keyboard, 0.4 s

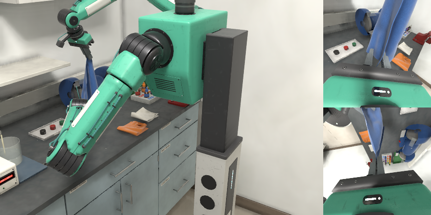R -330 403 1530, 26 88 40, -85 1 53, 2. L -352 624 1484, -10 33 94, 99 -1 11, 22. Base. Camera 832, 0 39 92, 100 -1 0

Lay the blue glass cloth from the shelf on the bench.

R> x2 L> d1 r7 s15
